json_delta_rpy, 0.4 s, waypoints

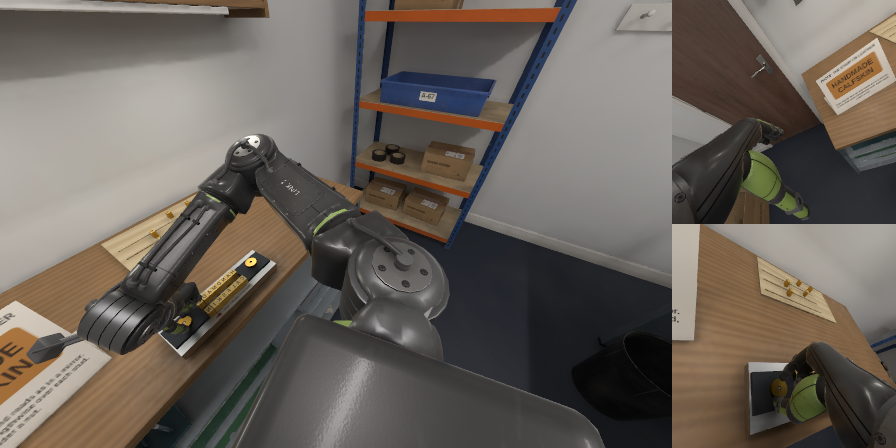R 439 -169 48, 0 1 -100, 71 -71 0, 11, tips 11 28 124, 16 65 125, 7 44 68, -9 40 60, -21 40 54. L 351 353 344, 0 0 -100, -100 0 0, 96, tips 15 12 123, 21 -106 124, 4 -106 125, -13 -107 122, -28 -104 102. Base. Head -70 42. Camera 50 -77 534, 25 -70 -67, -94 -34 0

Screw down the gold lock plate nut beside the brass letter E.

{"right": {"position": {"x": -1.0, "y": -0.3, "z": 0.1}, "rotation": {"roll": -0.1, "pitch": 0.0, "yaw": -3.8}, "grip": 0.00, "thumb": {"thumb_x": 5.2, "thumb_y": 11.2, "thumb_z": -1.9}, "index": {"index_x": 1.2, "index_y": -12.7, "index_z": -3.0}, "middle": {"middle_x": 0.0, "middle_y": 0.0, "middle_z": -4.0}, "ring": {"ring_x": -1.0, "ring_y": 0.9, "ring_z": -3.0}, "little": {"little_x": -0.2, "little_y": 0.8, "little_z": -2.6}}, "left": {"position": {"x": -1.3, "y": -0.1, "z": 0.5}}, "base": {"forward": -0.1, "left": -0.1, "turn_left": 0.0}}
